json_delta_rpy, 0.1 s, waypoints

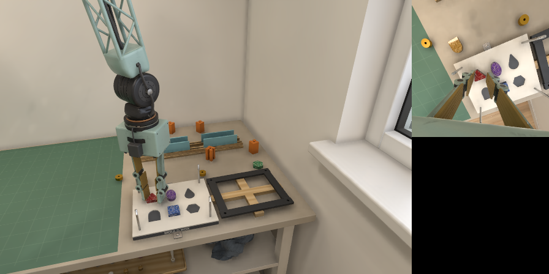R 644 -10 845, 0 0 -100, 40 -92 0, 39. Base. Camera 263 -578 1404, 65 58 -48, 66 -75 -3

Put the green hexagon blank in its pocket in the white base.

{"arm": {"position": {"x": 9.6, "y": -3.6, "z": 45.8}, "rotation": {"roll": 0.3, "pitch": -0.2, "yaw": 0.5}, "grip": 0.28}, "base": {"forward": 0.1, "left": 0.0, "turn_left": 0.0}}
